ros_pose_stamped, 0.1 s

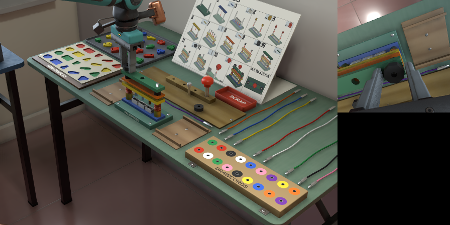R 673 104 132, 0 0 -100, 8 100 0, 36. Base. Camera -113 -1031 811, 55 65 -52, 77 -64 1
pose: {position: {x: 0.6732, y: 0.1041, z: 0.1321}, orientation: {x: 0.039, y: 0.999, z: -0.001, w: 0.000}}
gripper: {position: 0.0356}
base: {forward: 0.0000, left: 0.0000, turn_left: 0.000}

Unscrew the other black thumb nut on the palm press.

pose: {position: {x: 0.6732, y: 0.1042, z: 0.1321}, orientation: {x: 0.333, y: 0.943, z: -0.001, w: -0.001}}
base: {forward: 0.0001, left: 0.0000, turn_left: 0.000}
